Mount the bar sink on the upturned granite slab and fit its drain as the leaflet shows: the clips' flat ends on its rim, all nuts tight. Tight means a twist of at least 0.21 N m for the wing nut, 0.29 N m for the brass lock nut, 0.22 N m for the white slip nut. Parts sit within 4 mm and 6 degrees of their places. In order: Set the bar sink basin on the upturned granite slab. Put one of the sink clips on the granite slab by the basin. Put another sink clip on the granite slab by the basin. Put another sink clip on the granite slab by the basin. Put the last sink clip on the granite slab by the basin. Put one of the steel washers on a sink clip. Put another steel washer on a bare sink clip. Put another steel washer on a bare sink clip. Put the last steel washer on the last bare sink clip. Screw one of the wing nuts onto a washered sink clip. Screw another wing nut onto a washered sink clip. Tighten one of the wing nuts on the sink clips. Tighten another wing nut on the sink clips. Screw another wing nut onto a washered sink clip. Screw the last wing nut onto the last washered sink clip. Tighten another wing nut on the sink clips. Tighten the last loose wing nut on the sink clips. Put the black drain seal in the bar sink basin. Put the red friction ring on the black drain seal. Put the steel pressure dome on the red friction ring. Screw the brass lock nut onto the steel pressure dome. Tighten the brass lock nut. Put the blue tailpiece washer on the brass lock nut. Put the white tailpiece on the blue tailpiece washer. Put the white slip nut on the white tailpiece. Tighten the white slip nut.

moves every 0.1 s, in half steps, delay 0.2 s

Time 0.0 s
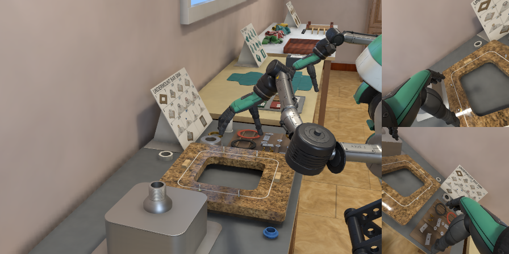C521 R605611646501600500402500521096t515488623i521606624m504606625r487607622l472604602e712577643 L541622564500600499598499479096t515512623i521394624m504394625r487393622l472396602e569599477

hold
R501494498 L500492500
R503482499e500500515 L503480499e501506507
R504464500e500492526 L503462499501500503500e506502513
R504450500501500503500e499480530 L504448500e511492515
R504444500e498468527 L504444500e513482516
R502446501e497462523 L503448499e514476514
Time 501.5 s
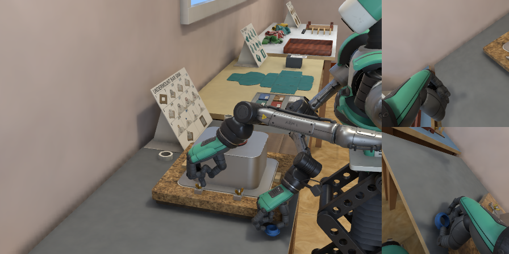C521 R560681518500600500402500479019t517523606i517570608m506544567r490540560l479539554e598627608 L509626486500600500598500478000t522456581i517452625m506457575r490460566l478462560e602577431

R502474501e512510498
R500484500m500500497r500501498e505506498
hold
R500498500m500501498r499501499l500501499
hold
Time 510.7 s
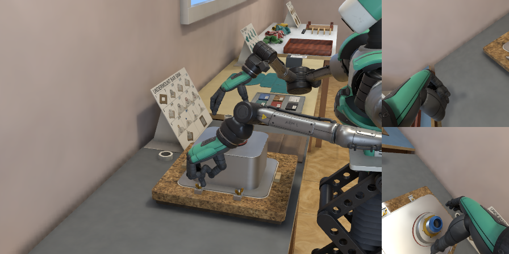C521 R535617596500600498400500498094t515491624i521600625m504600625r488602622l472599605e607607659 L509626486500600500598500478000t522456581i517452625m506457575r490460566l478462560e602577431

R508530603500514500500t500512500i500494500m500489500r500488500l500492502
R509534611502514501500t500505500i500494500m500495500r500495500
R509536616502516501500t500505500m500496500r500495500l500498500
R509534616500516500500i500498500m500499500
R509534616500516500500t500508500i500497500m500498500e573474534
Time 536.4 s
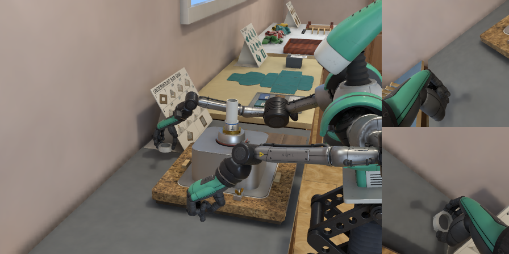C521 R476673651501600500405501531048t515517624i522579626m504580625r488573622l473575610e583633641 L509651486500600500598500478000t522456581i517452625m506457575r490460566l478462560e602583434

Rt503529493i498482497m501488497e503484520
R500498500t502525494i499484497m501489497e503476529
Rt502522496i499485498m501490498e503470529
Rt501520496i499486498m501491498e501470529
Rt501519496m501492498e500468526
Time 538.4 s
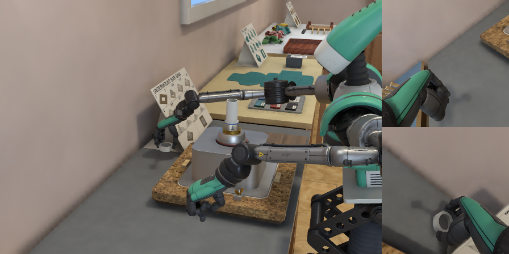C521 R478670649501600500404501529049t515516624i521579625m504580625r488573622l473575610e585616655 L509651486500600500598500478000t522456581i517452625m506457575r490460566l478462560e602583434

R552416452500482500500t502532492i499480497m501489498e532470543
R555412449500482500500i499480496
R556410447499482497500
R556410447499482497500t503530492i499481496
R556410447499480497500t503528493i499482497
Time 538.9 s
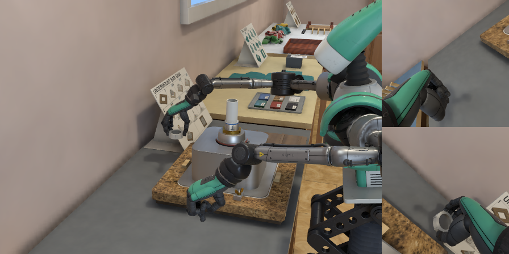C521 R490650637500600501401500516048t514517624i521579626m504580625r488573622l473575610e593610665 L509651486500600500598500478000t522456581i517452625m506457575r490460566l478462560e602583434

R556408447498480499500t503527494i499483497
R555410449498480499500t503526494m501490498e512464513
R555408449498482499500t502525494i499484497
R555410449501482498500t502524495
R556408447501480498500i499485498m500491498
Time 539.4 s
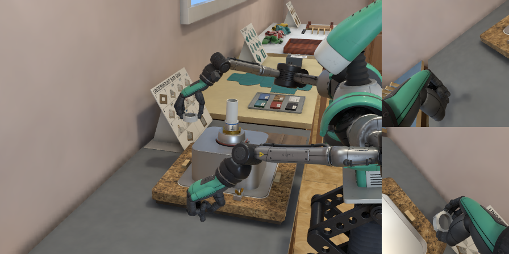C521 R504628625500600500400500500048t515516624i521579625m504580625r488573622l473575610e597602669 L509651486500600500598500478000t522456581i517452625m506457575r490460566l478462560e602583434

R557410445499480497500
R557410445499480497500
R556408447498482499500
R556410447500482500500t502525494i499484497m501490498e492456488
R555420449500482500500e494460489
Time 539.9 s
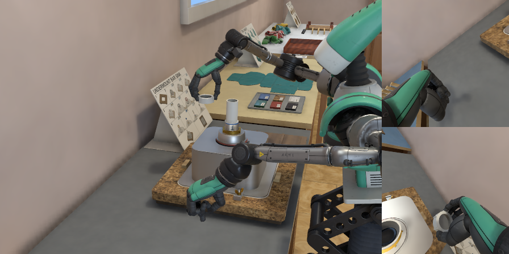C521 R517605612500600500401500484048t515517624i521579626m503580625r488573622l473575610e597594669 L509651486500600500598500478000t522456581i517452625m506457575r490460566l478462560e602583434

R552436450501482498500t502527494i499482497e494466489
R552462452499482497500t502528493m501489498
R549490453498482499500t502529493
R545516458498484499500t502528493
R536530465500488500500
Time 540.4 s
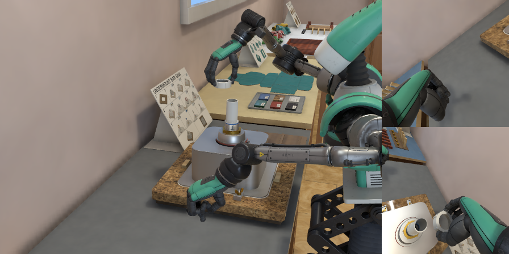C521 R530592599500600500405500469048t515517624i521579625m504580625r488573622l473575610e596588667 L509651486500600500598500478000t522456581i517452625m506457575r490460566l478462560e602583434

R525532476500492500500
R517530485
R509518493499498497500t502526494i499483497m501490498
hold
hold
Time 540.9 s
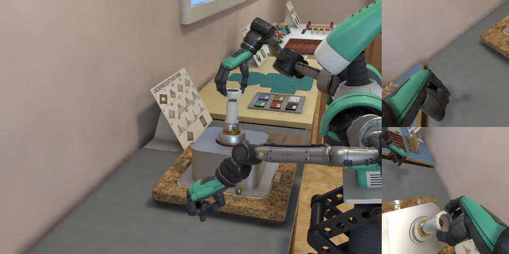C521 R537599594500600500407500463048t515517624i521579625m504580625r488573622l473575610e596591668 L509651486500600500598500478000t522456581i517452625m506457575r490460566l478462560e602583434

hold
R499508497498500506500
R499518497497500512500
R501522498495500517500
R504518501493500519500
R506514502492500520500
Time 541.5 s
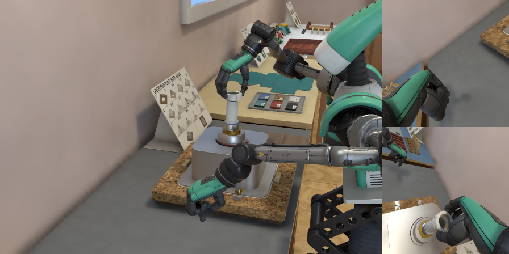C521 R536602593496600499407495463048t515517624i521579625m504580625r488573622l473575610e598594670 L509651486500600500598500478000t522456581i517452625m506457575r490460566l478462560e602583434

R506510502492500520500t501525494i499484497
R502512501494500515500
R500514500
R496510499
R493504497501500498500
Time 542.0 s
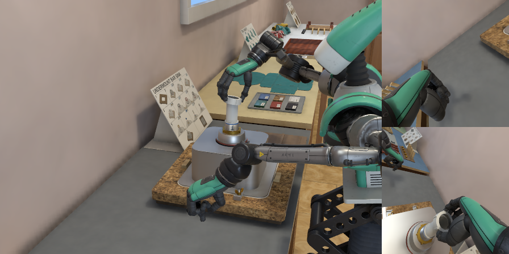C521 R536605593480598493409479463048t514516624i521579625m504580625r488573622l473575610e605599674 L509651486500600500598500478000t522456581i517452625m506457575r490460566l478462560e602583434

R493502497504500489500
R494502498508500480500
R495504496511500472500t503526494
R495506496511500472500e466472473
R499506497
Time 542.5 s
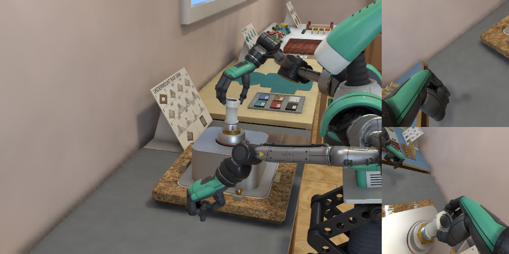C521 R535607593490599496408489463048t514516624i521579625m504580625r488573622l473575610e599597671 L509651486500600500598500478000t522456581i517452625m506457575r490460566l478462560e602583434

R502506501502500494500
R505506504
R503506503
R502504501
hold
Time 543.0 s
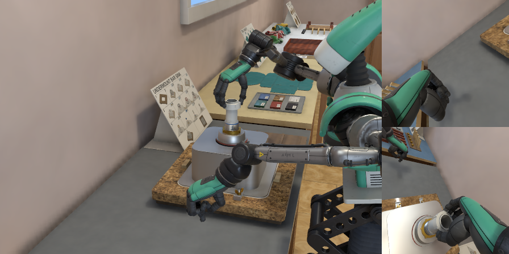C521 R536608593500600500407500463048t515516624i521579625m504580625r488573622l473575610e597595669 L509651486500600500598500478000t522456581i517452625m506457575r490460566l478462560e602583434

hold
hold
R500512500
R500528500
R500536500
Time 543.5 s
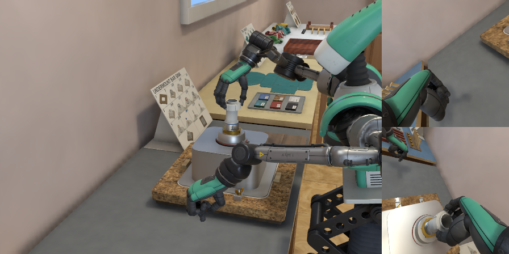C521 R536610593500600500407500463048t515516624i521579625m504580625r488573622l473575610e598596669 L509651486500600500598500478000t522456581i517452625m506457575r490460566l478462560e602583434

R500536500
R500536500
R501536498
R500526500
R500518500
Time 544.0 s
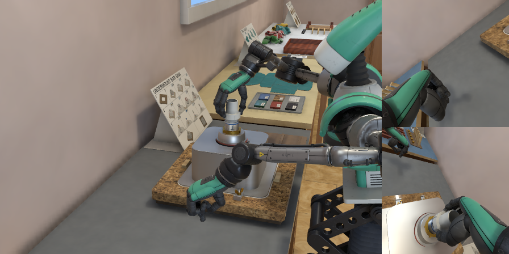C521 R536619593500600500407500463048t515516624i521579625m504580625r488573622l473575610e599600671 L509651486500600500598500478000t522456581i517452625m506457575r490460566l478462560e602583434

R500514500
R500514500
R500510500
R500510500
R500510500
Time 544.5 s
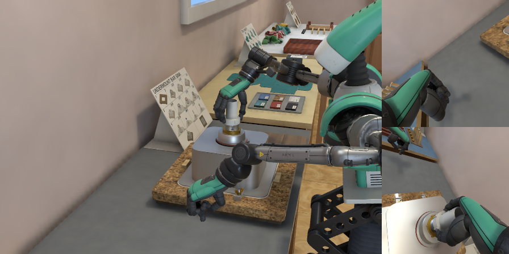C521 R536622593499600500407500463048t515517624i521579625m504580625r488573622l473575610e600602671 L509650486500600500598500478000t522456581i517452625m506457575r490460566l478462560e602583434

R500510500t501528493i500483497m500489497
hold
Rt502530493i499481497
hold
R500508500
R500504500t502529493i499482497
hold
R497504501
hold
R496504499
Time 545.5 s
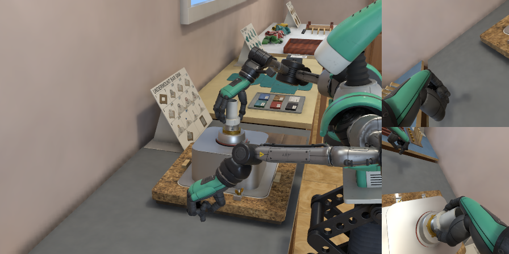C521 R536622593500600500407500463048t515517624i521579625m503580625r488573622l473575610e600602671 L509651486500600500598500478000t522456581i517452625m506457575r490460566l478462560e602583434

R499504497
hold
R501504498
R503504497t502528494i499483497m501490498
R503504499
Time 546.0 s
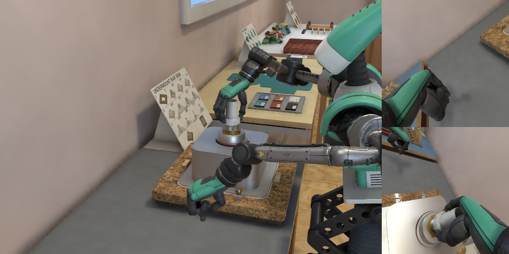C521 R536622592500600500407500463048t514516624i521579625m503580625r488573622l473575610e599602671 L509651486500600500598500478000t522456581i517452625m506457575r490460566l478462560e602583434

Rt502527494
R504504501t503526494i500484497
R503504503
hold
R499502504t502528493i499483497
R497498503
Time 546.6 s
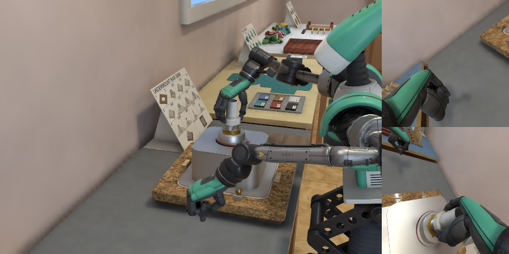C521 R536622593500600500407500463048t515516624i522579625m503580625r488573622l473575610e600602671 L509651486500600500598500478000t522456581i517452625m506457575r490460566l478462560e602583434

R495500502
R493500501
hold
R494500500
R496500500t501528494i499485498
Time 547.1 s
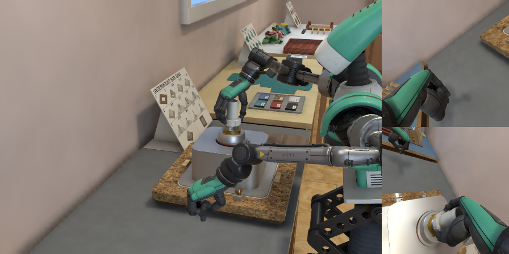C521 R536623593500600500407500463048t515515624i522578625m504579625r488573622l473575610e600602671 L509650486500600500598500478000t522456581i517452625m506457575r490460566l478462560e602583434

R498500499
Rt501527494i499487498m501492498
R497502501t501526495
Rt501525495i499488498m501493498
Rt501524495
hold
Rt502527495i499486498
R498502499500502500500t501522496i499489498m500494498
R498502499500510500500t500507500i500496500m500498500
R498502499501524498500t500501500i500500501m500500501
R498502499501546498500t501501500i500499500m500499500
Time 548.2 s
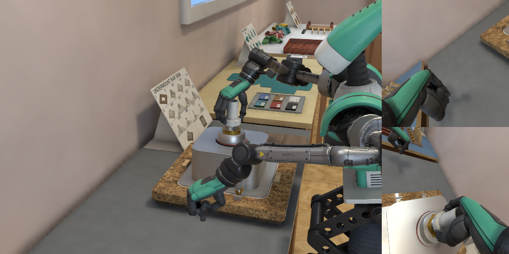C521 R536623592500600500407500464049t515515624i522578625m504579624r488573622l473575610e600602671 L509651486500600500598500478000t522456581i517452625m506457575r490460566l478462560e602583434

R498502499501564498500i500499500m500499500
R498502499502572501500t501508500i499496499l500501500e463474470
R498500499502570501500t501509499
R498500499502554501500t500503500i500499500l500500499
R498500499500534500500t500499500i500501500m500501500r500501500l500499500
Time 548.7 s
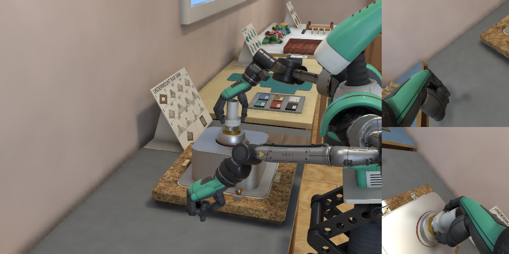C521 R536623592500600500400500509051t514513625i522578626m504580625r488573622l473575610e592597665 L509651486500600500598500478000t522456581i517452625m506457575r490460566l478462560e602583434

R497498501500506500500t501498500i500502500r500502500l500501500
R499498502500478500500t501497500i500503500m500502500r500503500l500503501
R502498501500442500500t501497500i500503500m500503500r500503500l500504500
R504498501500416500500t500495500i500507500m500506500r500507500l500508500e549520544
R504500501500398500500r500512500l500511499
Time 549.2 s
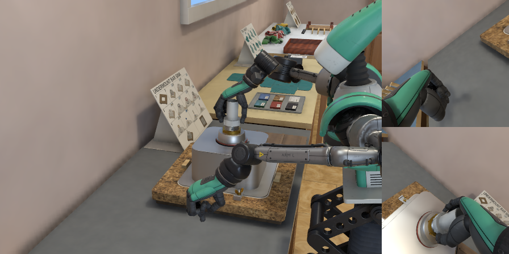C521 R535623592500600500402500518056t514510624i522581626m504581625r488576622l473577610e592598665 L509651486500600500598500478000t522456581i517452625m506457575r490460566l478462560e602583434

R504498501498390499500t501497500l500509499
R502498501497388501500t501499500i499501500l500505499
R501498503497388501500l500502500
R501498503497388501500
R501498503498388499500e467518474
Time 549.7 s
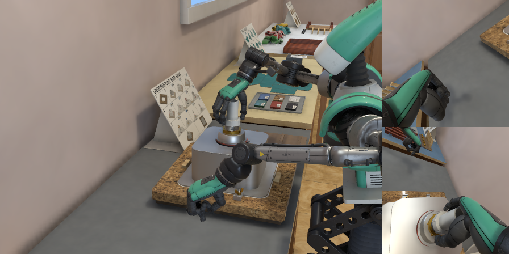C521 R536623593500600501424501435066t515506624i521587626m504587625r488588622l472589609e600605671 L509651486500600500598500478000t522456581i517452625m506457575r490460566l478462560e602583434

R499498502498388499500
R499498502498390499500
R499500502498396499500
R499500502498406499500t500503500i500498500m500497500r500498500l500498500
R499498502500428500500t500505500i500493500m500495500r500495500l500496500e458486453
